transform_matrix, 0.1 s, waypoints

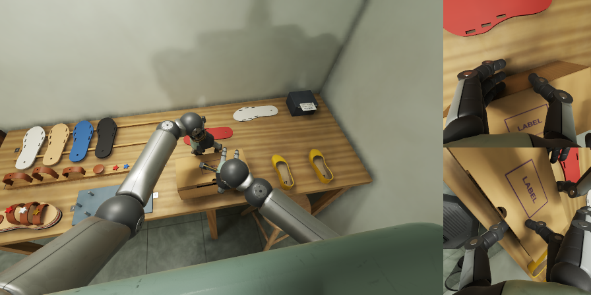R 466 -79 918, 41 5 -91, 83 -42 36, 28, tips 0 -24 145, 23 99 132, 0 22 146, -23 102 130. L 613 -45 883, 16 -23 -96, -32 -93 17, 39, tips 0 29 145, 23 -28 146, 0 -28 146, -23 -28 146. Base. Head -10 56. Camera 124 -13 1630, 55 -10 -83, -17 -99 0
right matrix: 0.365 0.834 0.414 0.466 0.906 -0.420 0.049 -0.079 0.215 0.357 -0.909 0.918; gripper: 0.028; thumb: 0.000 -0.024 0.145; index: 0.023 0.099 0.132; middle: 0.000 0.022 0.146; ring: -0.023 0.102 0.130
left matrix: 0.935 -0.318 0.156 0.613 -0.280 -0.933 -0.227 -0.045 0.218 0.169 -0.961 0.883; gripper: 0.039; thumb: 0.000 0.029 0.145; index: 0.023 -0.028 0.146; middle: 0.000 -0.028 0.146; ring: -0.023 -0.028 0.146
base: 0.000 0.000 0.000
head: -0.173 0.976

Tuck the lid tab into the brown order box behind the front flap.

right matrix: 0.386 0.857 0.340 0.464 0.906 -0.423 0.037 -0.079 0.176 0.294 -0.940 0.914; gripper: 0.026; thumb: 0.000 -0.022 0.144; index: 0.023 0.103 0.128; ring: -0.023 0.103 0.129
left matrix: 0.934 -0.321 0.156 0.614 -0.282 -0.932 -0.227 -0.045 0.218 0.168 -0.961 0.883; thumb: 0.000 0.030 0.145; index: 0.023 -0.027 0.146
head: -0.161 0.969
